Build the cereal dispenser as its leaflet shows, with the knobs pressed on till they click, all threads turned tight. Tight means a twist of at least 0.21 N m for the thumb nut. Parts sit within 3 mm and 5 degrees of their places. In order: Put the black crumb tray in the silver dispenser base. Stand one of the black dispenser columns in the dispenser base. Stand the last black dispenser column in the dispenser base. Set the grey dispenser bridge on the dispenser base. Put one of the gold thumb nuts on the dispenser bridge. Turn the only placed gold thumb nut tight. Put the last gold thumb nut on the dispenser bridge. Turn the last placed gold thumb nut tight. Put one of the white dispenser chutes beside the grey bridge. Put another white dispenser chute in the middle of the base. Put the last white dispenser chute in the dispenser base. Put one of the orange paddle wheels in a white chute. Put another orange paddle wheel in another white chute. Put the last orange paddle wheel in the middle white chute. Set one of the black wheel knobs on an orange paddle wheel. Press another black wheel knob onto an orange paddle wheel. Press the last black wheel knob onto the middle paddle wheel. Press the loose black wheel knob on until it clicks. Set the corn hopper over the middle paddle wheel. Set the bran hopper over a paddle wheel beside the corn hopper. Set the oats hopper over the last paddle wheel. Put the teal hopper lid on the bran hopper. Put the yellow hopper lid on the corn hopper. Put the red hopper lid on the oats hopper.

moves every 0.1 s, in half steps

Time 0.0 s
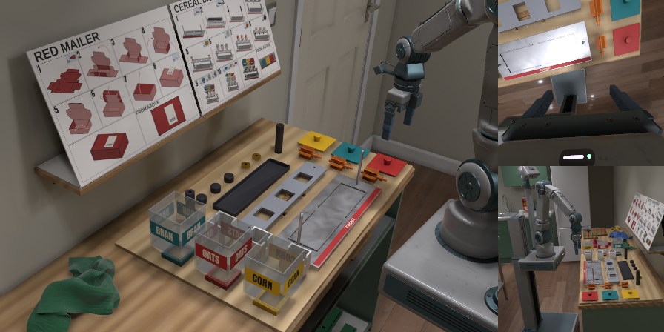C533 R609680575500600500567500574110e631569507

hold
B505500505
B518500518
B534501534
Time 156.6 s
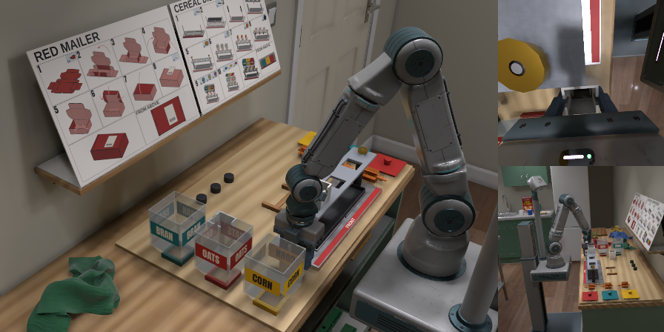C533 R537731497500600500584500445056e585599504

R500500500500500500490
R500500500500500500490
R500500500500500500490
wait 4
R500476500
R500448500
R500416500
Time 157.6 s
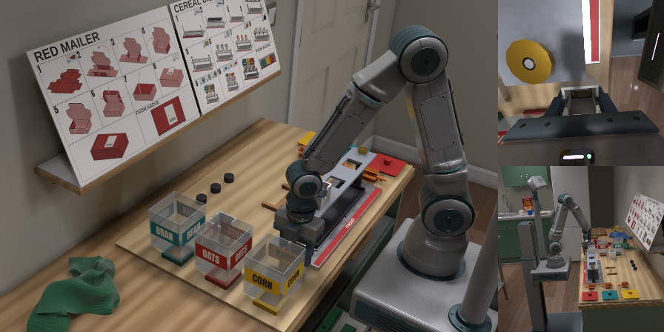C533 R537726497500600500584500445056e589597503

R503398500
R500386500
R502382501
R502382501
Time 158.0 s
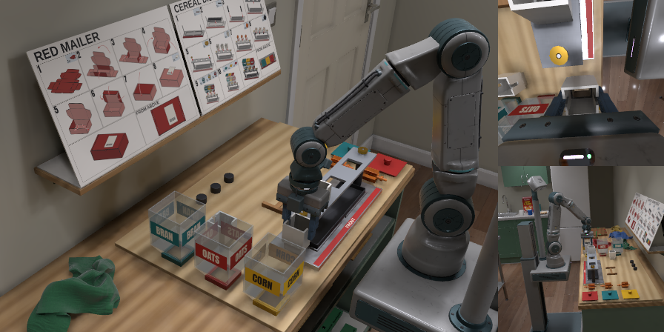C533 R537705497500600500584500445056e607592500

R502384504
R507394514
R512406526
R520424541
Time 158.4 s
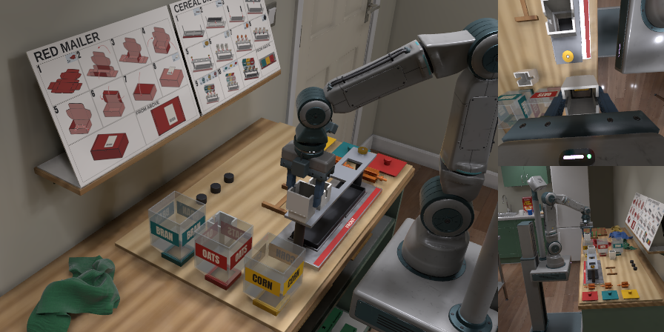C533 R538683499500600500584500445056e620591498

R528440553
R535458570
R541472584
R546486596
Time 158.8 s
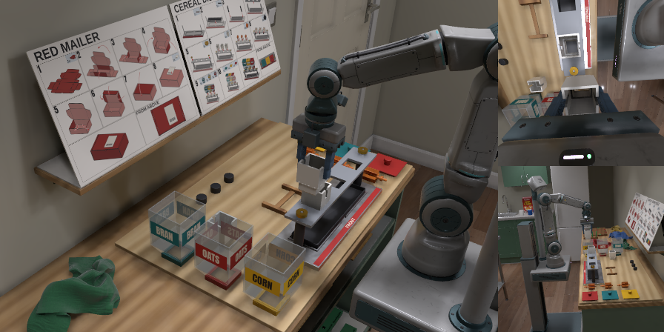C533 R545673513500600500584500445056e628592496

R551496603
R553506607
R551516606
R548532600
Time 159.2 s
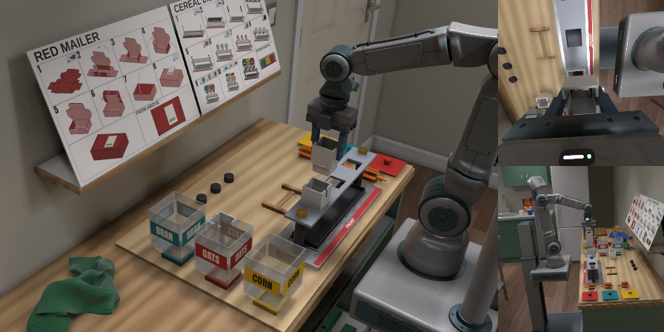C533 R555674533500600499583499445056e631592495

R545548592
R544564586
R539572580
R528570559
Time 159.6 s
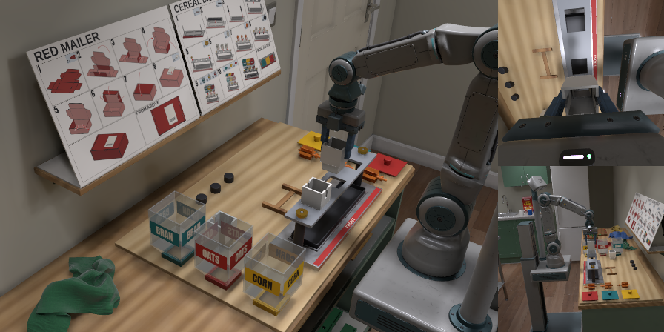C533 R564686551500600499584499445056e626591499

R517560536
R507536514
R502514504502502501500
hold
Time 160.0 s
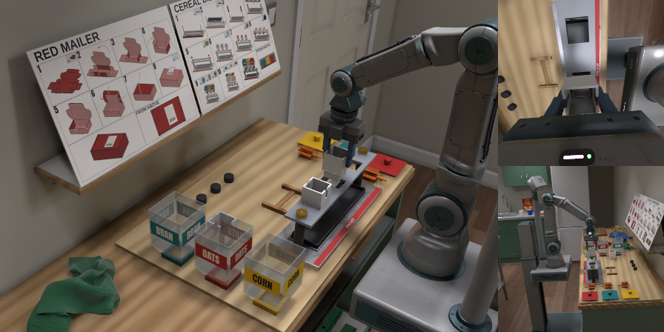C533 R567694555500600500583500445056e621591502

hold
R503514500
R504528501
R504532501
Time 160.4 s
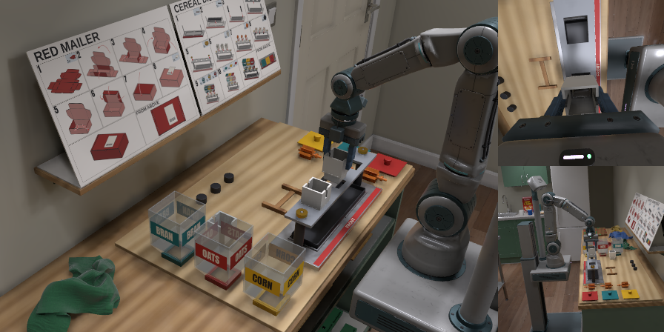C533 R567697555500600500583500444056e620591503

R503526500
R501514498
hold
hold
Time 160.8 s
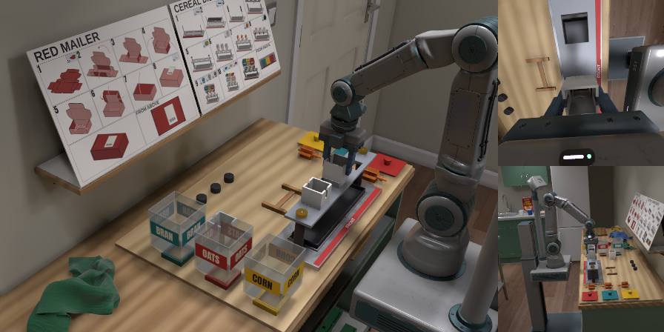C533 R567700555500600500583500444056e619591504

R500514500
R500526500
R500530500
R499520502
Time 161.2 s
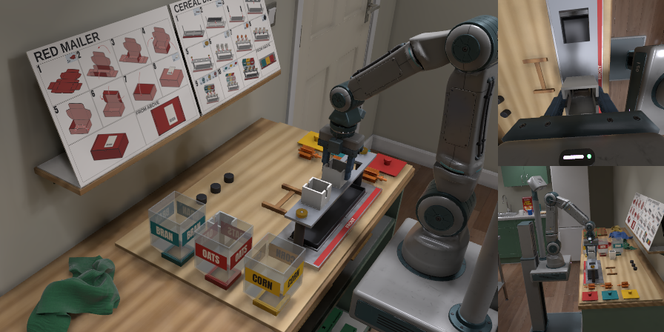C533 R567705555500600500583500444056e616592505

R500512500
hold
hold
R500500500
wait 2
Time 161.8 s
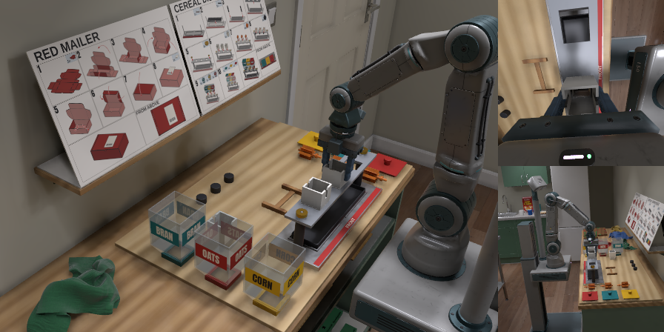C533 R567705555500600500583500444056e616592506

hold
hold
R499500502500500500514
hold
hold
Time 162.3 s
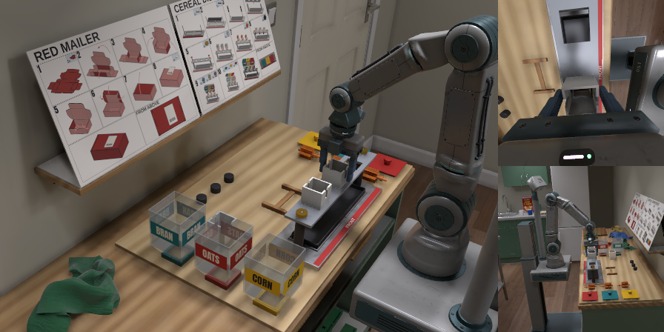C533 R567705556500600500583500444070e615592506

hold
R501494498
R501474498
R500452500
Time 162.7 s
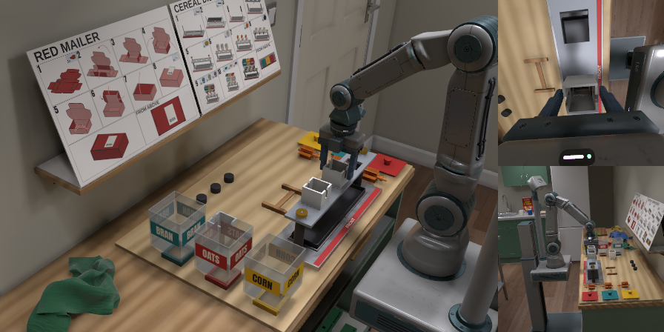C533 R567702555500600500583500444070e617592505

R497436497
R484434494
R448442481
R414456468500498500505
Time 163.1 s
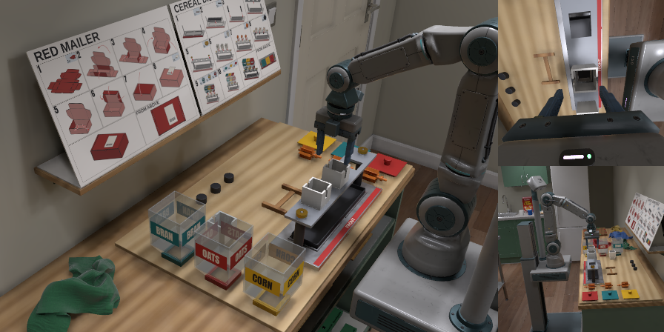C533 R561689553500600500583500444072e621591501

R394466460
R392470459
R392476459
R389486459
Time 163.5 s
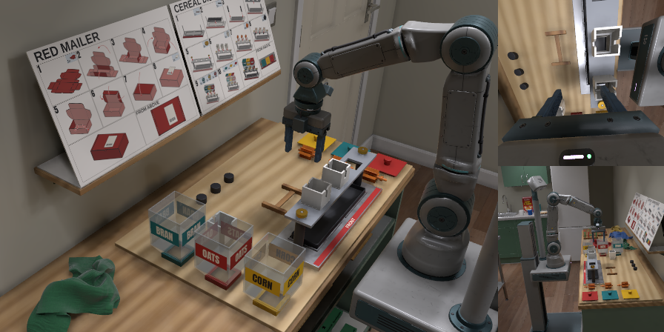C533 R539684545500600500583500445075e612592505

R389496459
R391506458
R397518460
R401532464
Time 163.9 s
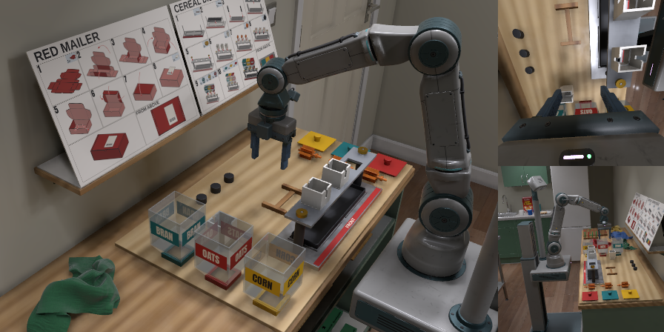C533 R517686537500600500583500445075e597595509

R407548467499500502500
R414564468
R418576469
R425582474
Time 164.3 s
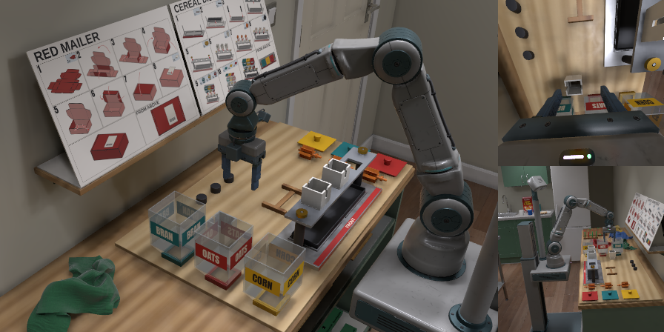C533 R500699531500600500583500445075e580602511

R433582476
R449578482
R471570488
R488558495
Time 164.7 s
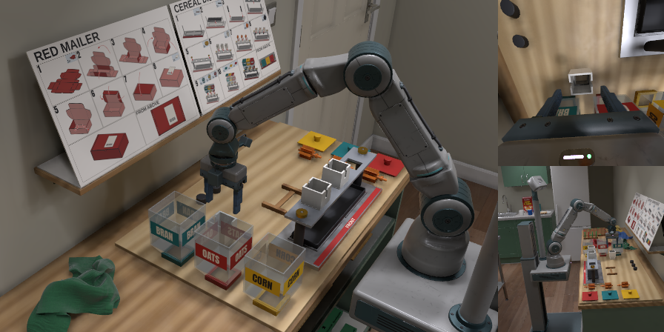C533 R491714528500600500583500445075e566610512

R497532500
hold
hold
hold
R501522498500502500500
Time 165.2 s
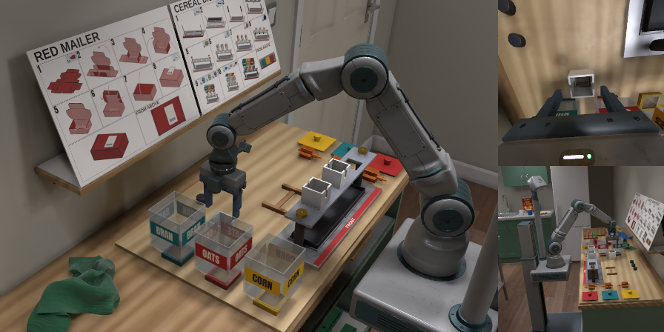C533 R491717528500600500583500445075e564611513

R503544500
R503558500
R500554500
R501544498
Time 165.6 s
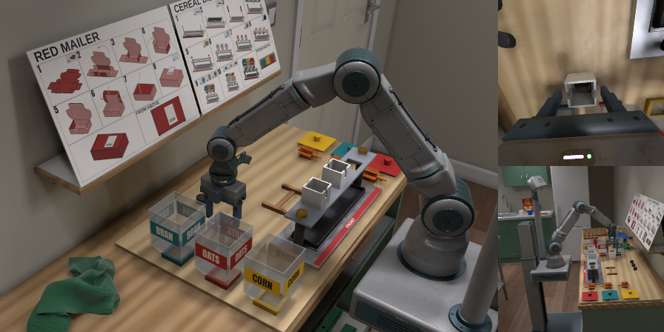C533 R491726528500600500583500444075e560615513

R500534500
R500518500
hold
R500500500
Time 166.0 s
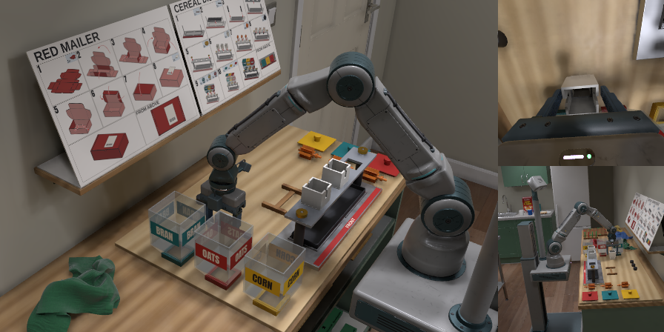C533 R491731527500600500583500444075e558616514

R502500501500500500460
R502500501500500500460
R500500500500500500460
R500500500500500500490
R500500500500500500490
R500500500500500500490
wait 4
R503476503
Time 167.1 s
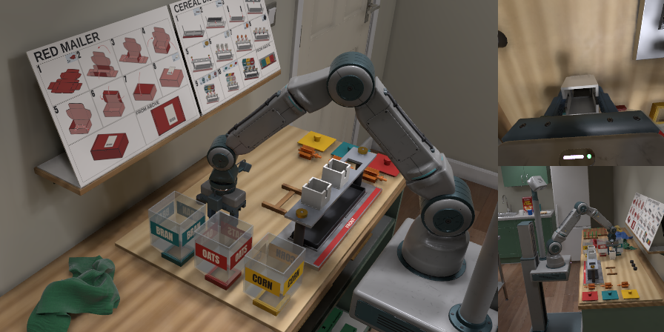C533 R491731527500600500583500444056e558616514

R506452505
R521426513
R535414520
R546404527
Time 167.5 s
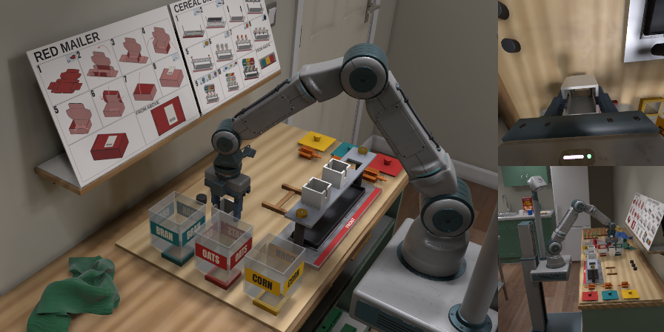C533 R495719530500600500583500444056e566610513

R552400529
R553400530
R553400530
R553402530
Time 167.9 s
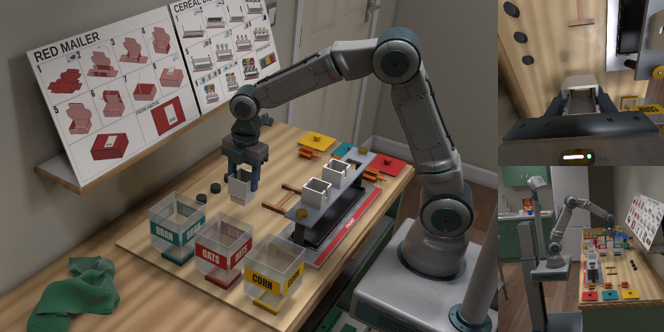C533 R505699536499600500583500444056e581601512

R555404532
R560414534
R565426538
R572440542
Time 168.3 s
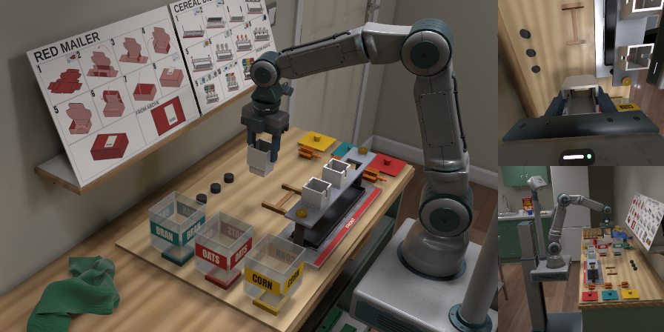C533 R517681542499600500583500444056e595595510

R577452546
R584466550
R590478552
R596490554
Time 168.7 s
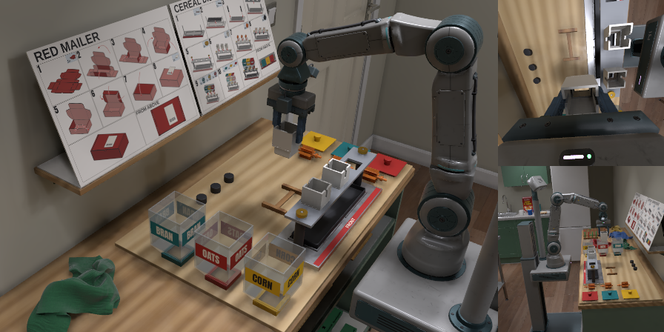C533 R534673552499600500583500444056e607593507

R600496558
R602498560
R602500560
R600502558
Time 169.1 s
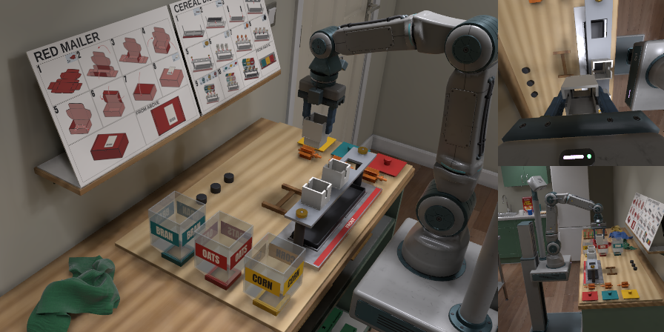C533 R554673563499600500583500444056e616592505

R598508559
R589524553
R581544547
R571566541
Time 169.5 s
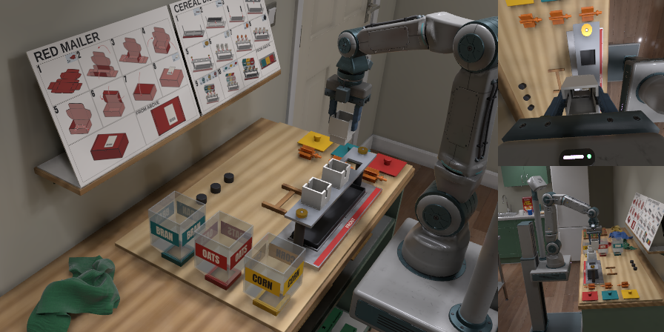C533 R573678574499600499583500444056e620591504

R561578537
R541578526
R524564515
R510538506
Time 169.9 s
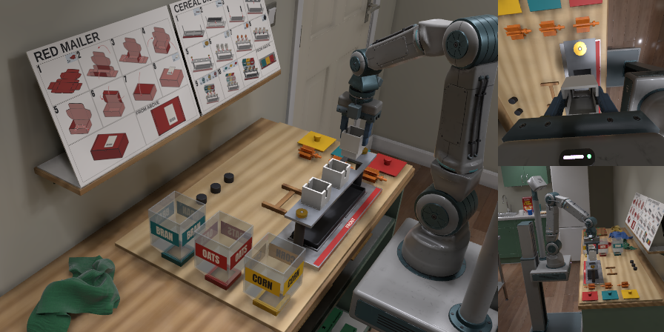C533 R582692579500600499583500444056e616592509

R504514501
hold
hold
hold
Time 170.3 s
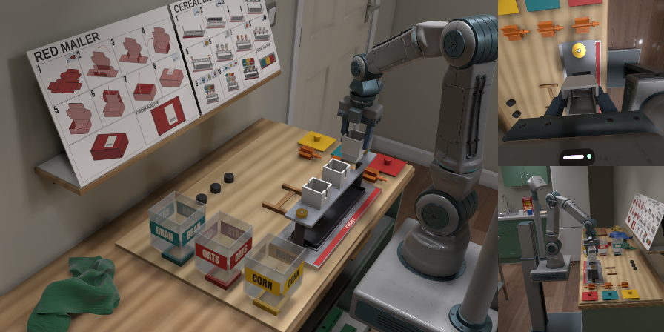C533 R583694579500600500583500444056e615592510

R502514501
R506526500
R506532500
R503524500
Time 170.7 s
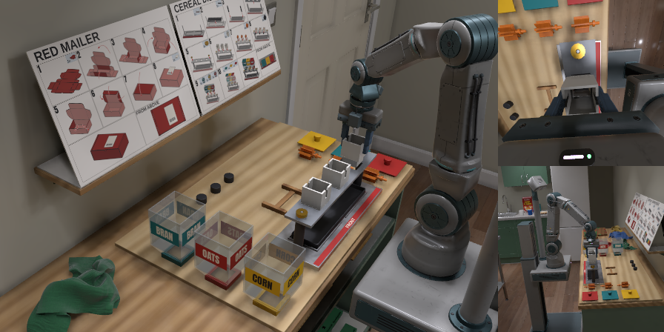C533 R583698579500600500583500444056e614592511

R500514500
R500504500
hold
hold
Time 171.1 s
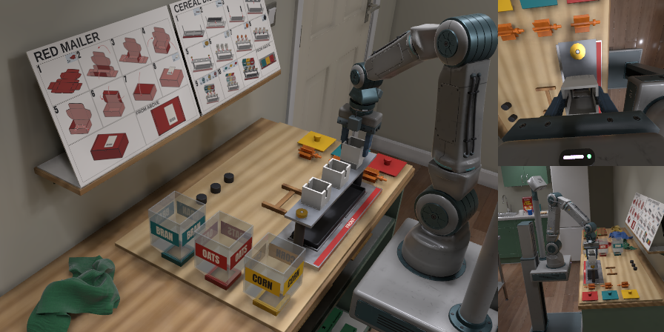C533 R583700579500600500583500444056e613592512

R500514500
R500526500
R500530500
R500522500
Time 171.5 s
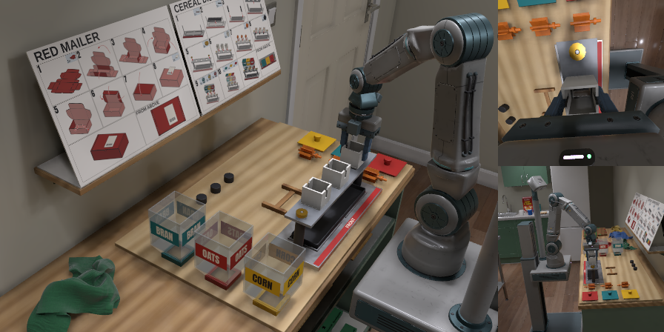C533 R583704579500600500583500444056e611593514

R500512500
hold
hold
R500500500
hold
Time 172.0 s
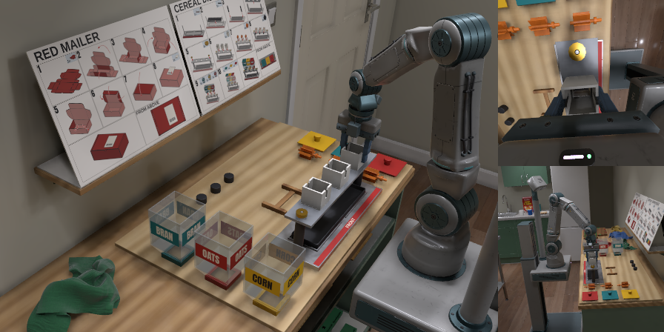C533 R583705579500600500583500444056e611593514

hold
hold
R500500500500500500514
hold
hold
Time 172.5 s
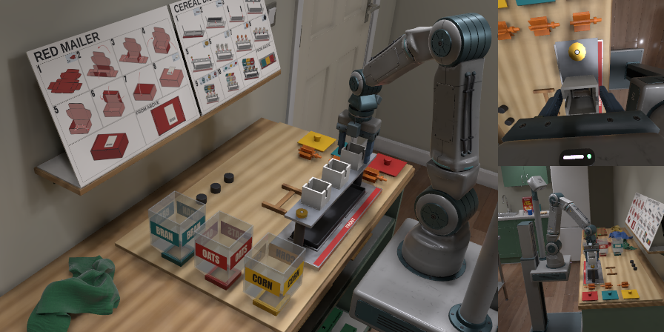C533 R583705579500600500583500444070e611593514

hold
R500492500
R500474500
R500454500
R500442500
